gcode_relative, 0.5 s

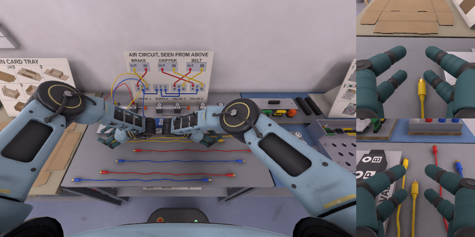R 452 -177 65, 4 -94 -34, -100 -5 0, 23, tips 19 -20 131, 19 19 131, -19 20 131, -19 -19 131. L 442 330 66, -1 94 -34, 100 1 0, 23, tips 19 20 131, 19 -19 131, -19 -19 131, -19 19 131. Base. Head 0 53. Camera 128 -4 625, 60 0 -80, 0 -100 0

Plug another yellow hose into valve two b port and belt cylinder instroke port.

T1 G91 G1 X-0.2 Y3.2 Z0.7 A0.0 B0.0 C0.0 S22.4
T2 G91 G1 X-0.2 Y3.2 Z-1.1 A0.0 B0.0 C0.0 S23.0
M100 (base) 0.7 -12.8 0.2
